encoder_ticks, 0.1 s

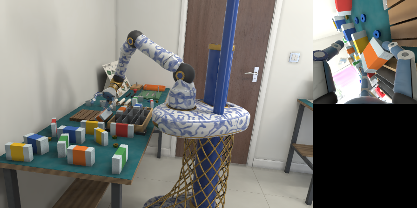R joints 55 57 -17 94 66 78 66, 403 -314 906, 59 55 -59, -77 17 -62, 100, tips 0 -63 147, 48 26 148, -49 27 148. Torso joints 591. Base. Camera 732 1012 1342, -44 -85 -28, -89 45 5
2671,2693,1860,3119,2796,2933,2798,100,0,-63,147,48,26,148,-49,27,148,591,0,0,2048

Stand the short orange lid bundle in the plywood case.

2647,2663,1841,3112,2772,2924,2840,85,0,-63,147,40,24,148,-41,25,148,591,0,0,2048
